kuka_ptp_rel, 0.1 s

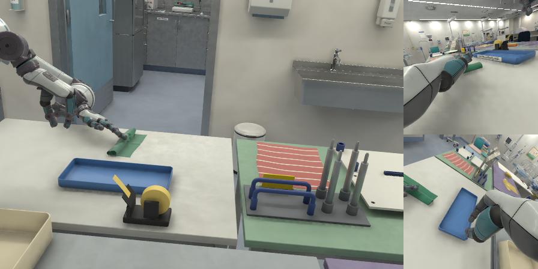R joints 118 72 -64 98 76 -74 23, 785 -485 1009, 0 0 -100, 100 3 0, 7, tips 22 38 153, 24 77 155, 9 54 93. L joints 88 21 -67 105 14 -52 74, 786 -201 800, 26 -53 -81, -89 18 -41, 32, tips 72 -128 92, 38 -177 119, 6 -183 134. Torso joints 293. Base. Camera 1314 -1518 1459, -8 92 -39, 99 12 8

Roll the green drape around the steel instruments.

R: PTP_REL {A1 -0.02, A2 -0.02, A3 -0.01, A4 -0.05, A5 0.01, A6 0.02, A7 -0.03}
R: GRIP(6.8)
L: PTP_REL {A1 -0.73, A2 -0.15, A3 -0.04, A4 -0.52, A5 -0.72, A6 0.65, A7 -0.02}
L: GRIP(34.0)
